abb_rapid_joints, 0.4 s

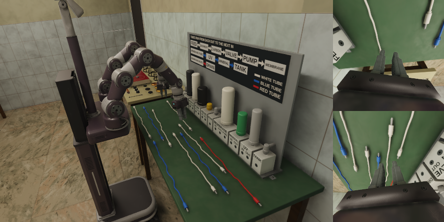R joints -11 29 16 98 -22 37 101, 472 -163 105, 6 -22 -97, 95 30 -1, 22. L joints 3 33 12 97 -21 34 83, 493 257 100, 7 21 -98, -93 37 1, 22. Torso joints 693. Base. Camera 19 -1239 759, 27 85 -46, 93 -35 -9
T_ROB_R: MoveAbsJ [-10.6,29.4,16.1,98.1,-21.8,37.2,100.7], vmax, fine, tool0;
T_ROB_R: g_MoveTo 22.1;
T_ROB_L: MoveAbsJ [3.0,33.4,12.5,97.1,-21.5,34.0,82.5], vmax, fine, tool0;
T_ROB_L: g_MoveTo 21.6;
Set_torso [693.0];
Set_base [0.0,0.0,0.0];

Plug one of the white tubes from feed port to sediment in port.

T_ROB_R: MoveAbsJ [-10.7,42.4,14.2,83.8,-22.6,44.9,116.5], vmax, fine, tool0;
T_ROB_L: MoveAbsJ [5.9,45.1,10.8,83.4,-24.8,40.1,96.4], vmax, fine, tool0;
